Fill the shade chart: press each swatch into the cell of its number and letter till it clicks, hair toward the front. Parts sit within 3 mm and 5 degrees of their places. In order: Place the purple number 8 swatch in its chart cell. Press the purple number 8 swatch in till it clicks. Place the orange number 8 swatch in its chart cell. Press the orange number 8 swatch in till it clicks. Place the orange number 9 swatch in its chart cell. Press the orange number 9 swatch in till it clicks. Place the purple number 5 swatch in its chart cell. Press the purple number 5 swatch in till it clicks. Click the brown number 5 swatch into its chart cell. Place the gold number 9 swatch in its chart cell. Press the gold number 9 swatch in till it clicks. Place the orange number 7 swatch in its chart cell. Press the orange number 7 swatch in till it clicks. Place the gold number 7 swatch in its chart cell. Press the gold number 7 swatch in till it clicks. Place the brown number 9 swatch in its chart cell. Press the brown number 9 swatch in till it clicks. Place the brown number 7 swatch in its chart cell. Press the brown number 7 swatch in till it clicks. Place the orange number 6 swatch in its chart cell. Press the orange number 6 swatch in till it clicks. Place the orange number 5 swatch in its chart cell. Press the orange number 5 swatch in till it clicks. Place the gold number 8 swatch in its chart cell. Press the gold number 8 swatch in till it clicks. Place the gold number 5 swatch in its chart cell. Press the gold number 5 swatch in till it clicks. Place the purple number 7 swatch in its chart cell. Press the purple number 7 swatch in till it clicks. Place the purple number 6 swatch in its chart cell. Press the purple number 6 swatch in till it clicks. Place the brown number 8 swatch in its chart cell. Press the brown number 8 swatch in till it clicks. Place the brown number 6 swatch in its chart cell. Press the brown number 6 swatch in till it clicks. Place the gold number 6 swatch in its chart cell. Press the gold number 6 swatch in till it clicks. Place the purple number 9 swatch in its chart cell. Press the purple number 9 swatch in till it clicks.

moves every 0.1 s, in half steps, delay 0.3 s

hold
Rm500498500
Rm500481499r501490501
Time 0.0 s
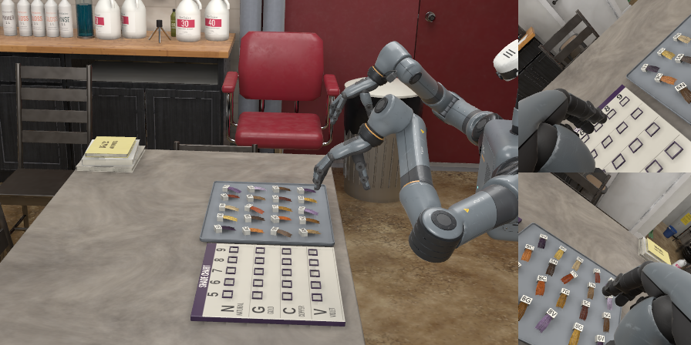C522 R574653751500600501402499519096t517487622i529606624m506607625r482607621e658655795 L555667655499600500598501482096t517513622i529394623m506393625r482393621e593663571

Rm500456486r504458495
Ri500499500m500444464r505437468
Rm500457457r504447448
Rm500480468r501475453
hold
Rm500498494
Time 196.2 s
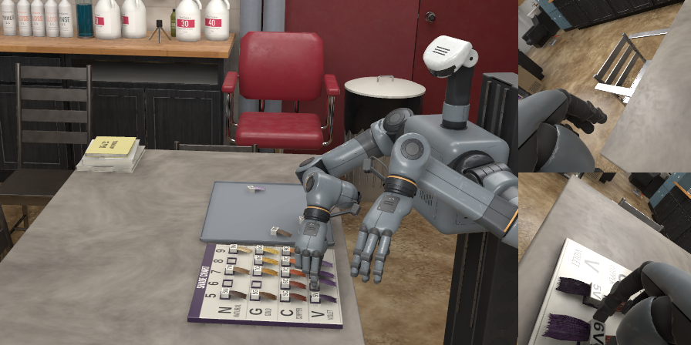C522 R536719625499600497463497407010t516528623i525564625m506545564r486543557e546694738 L558667550499600499555501584096t517513622i529394623m506393625r482393621e651663553

R500500500t500499500i500501500
R500494500t500498500i500502500e496492501
R500480500t500498500i500502500e492488499
R499472496t501494500i501506500m500500502r500499502e490486492
R490478475m500499506r500499505
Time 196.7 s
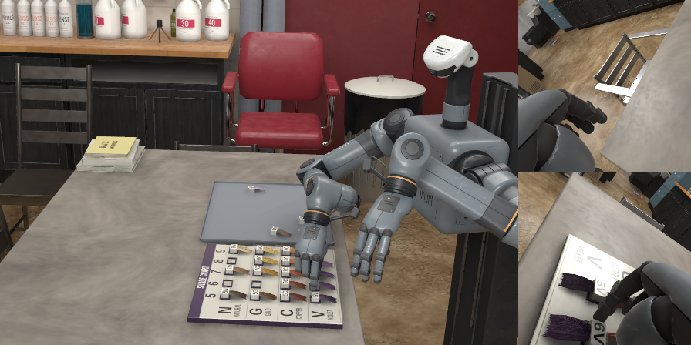C522 R536719625499600497463497407013t516526624i525566625m506545564r486543557e546693738 L558667550499600499555501584096t517513622i529394623m506393625r482393621e651662553

R481492457i500505500m500500506r500498506
R485504465t500498500m500500506r500498506
R493512485m500500506r500499505
R497516497
R497522501r500500502
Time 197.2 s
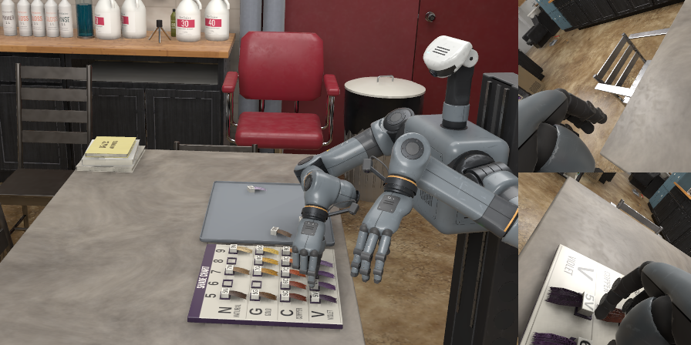C522 R534716619499600497463497407022t517520624i526572625m506544569r487541562e544690731 L558667550499600499555501584096t517513622i529394623m506393625r482393621e651663553

R497530501m500500501
R496538501m500500501r500500501
R497538501500502500500
Rt500502500
Rt500503501
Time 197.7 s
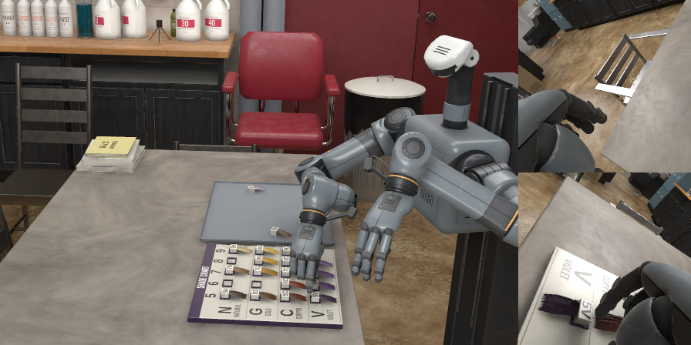C522 R533717618499600497463497407024t517518623i526573625m506544574r487540566e544691730 L558667551499600499555501584096t517513622i529394623m506393625r482393621e651663553

hold
R495534502
R497522503
R497506503t501503501
R497486501
R499468502
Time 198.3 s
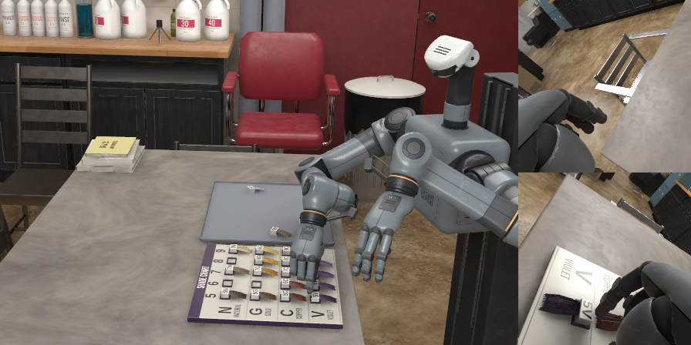C522 R533717618499600498462498407023t516519623i526573625m506544575r487540567e544691730 L559667551499600499555501584096t517513622i529394623m506393625r482393621e651663553

R501470503t500500499
Rt500499499
Rt500498499
hold
R500500500
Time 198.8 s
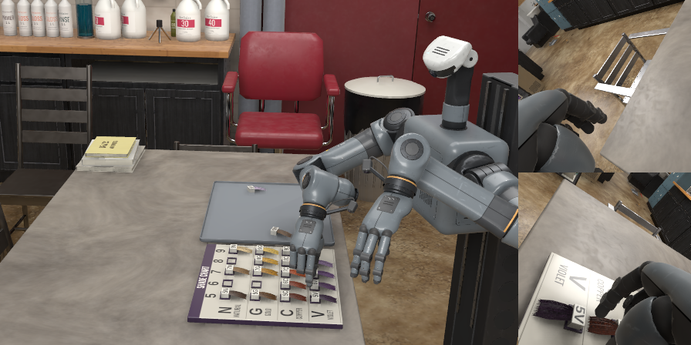C522 R533712619499600497462497407021t517521624i526573625m506544575r487540567e543689730 L558667550499600499555501584096t517513622i529394623m506393625r482393621e651663553

R502492501e497490501 L502494501e500494500
R500482500e497478501 L500482500e500482500
R500470500e500466500 L500468500e500468500
R500458500e500458500 L499456502e500458500
R502448501e499454497 L501448503e498452499
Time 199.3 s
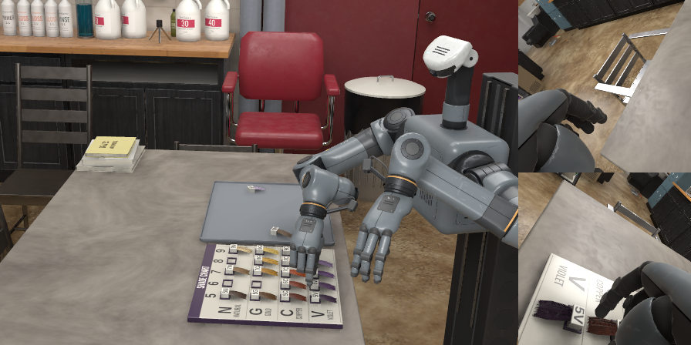C522 R533711618499600497462496408023t517519623i526573625m506544575r487540567e543687730 L558666550500600499555501584096t517513622i529394623m506393625r482393621e651661553

R502448501e499456497 L500450500e498454499
R500456500e500458500 L500456500e498458499
R500458500e500458500 L500458500e500458500
R500458500e500458500 L500458500e500458500
R500458500e500458500 L500458500e500460500
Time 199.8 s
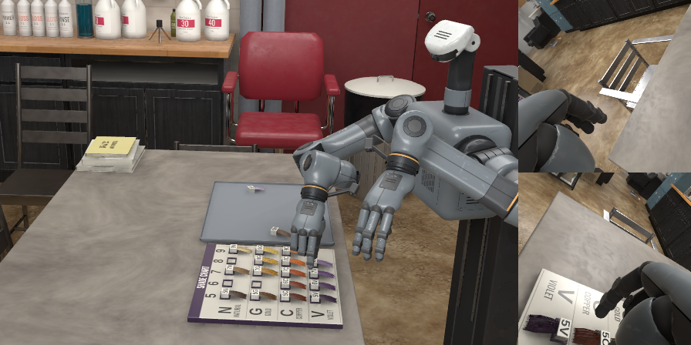C522 R533697618499600497462496408023t517519623i526573625m506544575r487540567e543675730 L558652550499600499555501584096t517513622i529394623m506393625r482393621e650649553

R500458500e500458500 L502460501e502460501
R500458500e500458500 L500460500e502458501
R500458500e500458500 L500458500e500458500
R500460500e500458500 L500460500e500460500
R500460500e500458500 L500460500e500460500
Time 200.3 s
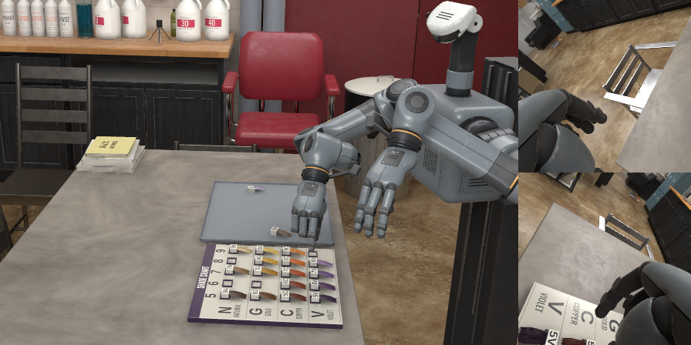C522 R533687618499600497462496408023t517519623i526573625m506544575r487540567e543664730 L558642550499600499555501584096t517513622i529394623m506393625r482393621e650637553

R499462502e502460501 L500462500e502460501
R499470502e503462503 L500468500e504462501
R500482500e502476501 L502482501e504476501
hold
hold
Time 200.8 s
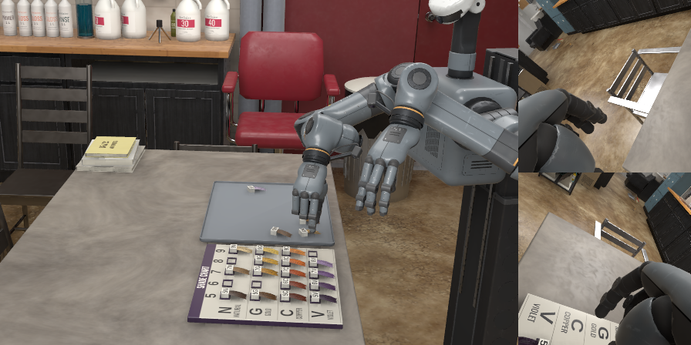C522 R533676618499600497462496408023t517519623i526573625m506544575r487540567e543652730 L558631550499600499555501584096t517513622i529394623m506393625r482393621e651626553

hold
hold
L499498502
R500500506
R495506521500498500500
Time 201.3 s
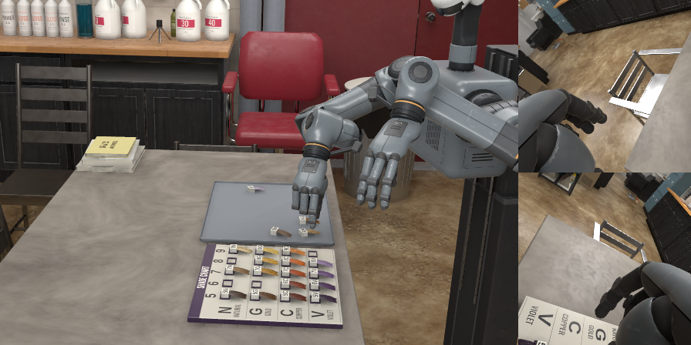C522 R533675618499600497462496408023t517519623i526573625m506544575r487540567e543652730 L558630550500600499555501584096t517513622i529394623m506393625r482393621e651625553

R490514541500496500500
R488520559500494500500
R484524575500492500500
R482530587500490500500
R485534592500490500500
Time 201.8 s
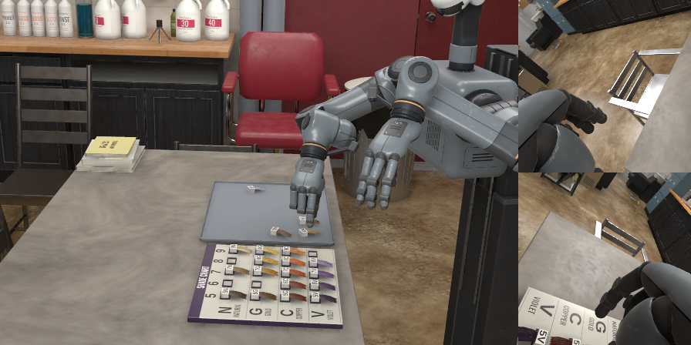C522 R531678628499600497465496406023t517519623i526573625m506544575r487540567e544653739 L558630550499600499555501584096t517513622i529394623m506393625r482393621e651625553

R490534596500488500500
R494532597501486498500
R498532597501486498500
R501532596500484500500
R504534597500484500500
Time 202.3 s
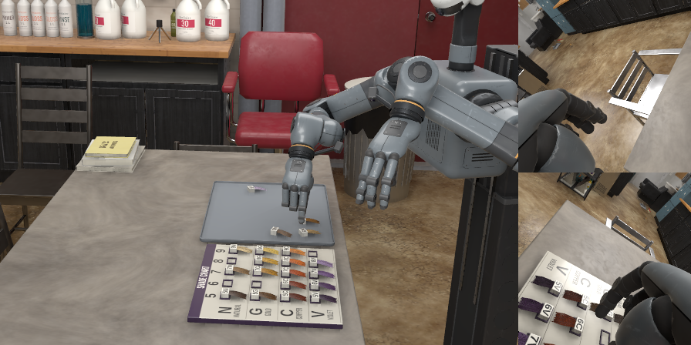C522 R528686652499600496475496403023t517519623i526573625m506544575r487540567e553652764 L558630550499600499555501584096t517513622i529394623m506393625r482393621e651625553

R509534596501486498500
R511534595501486498500
R513532596500484500500
R516534594500486500500
R517534591501488498500
